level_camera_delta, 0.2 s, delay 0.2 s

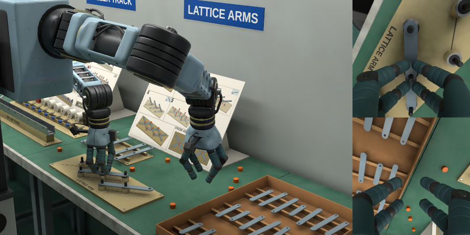R 73 531 1142, 6 99 13, -90 -1 44, 24, tips 18 -20 131, 19 20 131, -19 20 131, -19 -20 131. L -217 620 1357, 0 100 0, 25 0 97, 1, tips 19 8 129, 19 -9 130, -19 -9 130, -19 8 129. Base. Camera 662, 0 32 95, 100 -1 0

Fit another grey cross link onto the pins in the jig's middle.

R500500500500500500501t500500500i500500500m500500500r500500500 L500502500500500500499t500484492i500524486m500525485r500476485 B500500500
